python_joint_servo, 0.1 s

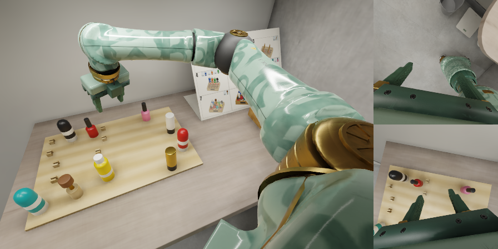R joints 106 47 -88 94 104 -98 81, 625 -269 971, 39 -5 -92, -7 -100 2, 61. L joints 148 75 -121 134 144 -113 83, 363 317 997, 0 1 -100, -18 -98 -1, 110. Torso joints 244. Base. Head -52 42. Camera 159 -66 1285, 46 -58 -67, -78 -62 0
right.servo_j([1.842, 0.821, -1.528, 1.642, 1.811, -1.703, 1.418])
right.gripper.move(0.061)
left.servo_j([2.580, 1.316, -2.118, 2.337, 2.507, -1.978, 1.443])
left.gripper.move(0.110)
torso.move(0.244)
base.move(0.000, 0.000, 0.000)
head.move(-0.899, 0.733)

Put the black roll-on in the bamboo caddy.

right.servo_j([1.839, 0.662, -1.543, 1.493, 1.743, -1.647, 1.431])
left.servo_j([2.576, 1.318, -2.118, 2.337, 2.503, -1.974, 1.440])
torso.move(0.245)
